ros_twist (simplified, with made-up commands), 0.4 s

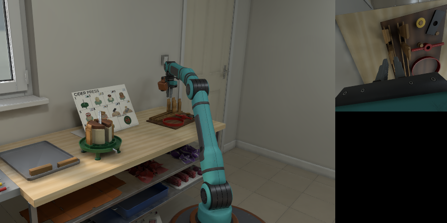R 865 -393 153, 0 0 -100, -98 -20 0, 17. Base. Camera -733 1117 671, 70 -66 -28, -68 -74 4

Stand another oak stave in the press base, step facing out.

twist: {linear: {x: 0.003, y: 0.006, z: -0.043}, angular: {x: -0.01, y: -0.01, z: 0.00}}
gripper: {position: 0.017}
cmd_vel: {linear: {x: 0.000, y: 0.000}, angular: {z: 0.000}}
